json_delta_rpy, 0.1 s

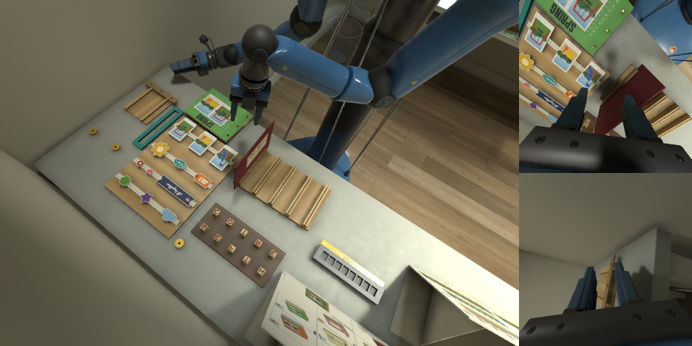R 356 -537 55, 86 -50 -12, -35 -39 -85, 30. L 409 -124 195, 11 -4 -99, -62 78 -10, 54. Base. Camera 759 201 788, -38 -26 -89, -69 72 8

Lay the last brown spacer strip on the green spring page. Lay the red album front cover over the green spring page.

{"right": {"position": {"x": 11.5, "y": -7.0, "z": -0.3}, "rotation": {"roll": -0.1, "pitch": 5.0, "yaw": -3.3}}, "left": {"position": {"x": 3.2, "y": 11.5, "z": 2.5}, "rotation": {"roll": 1.6, "pitch": -1.7, "yaw": -4.7}, "grip": 0.36}}
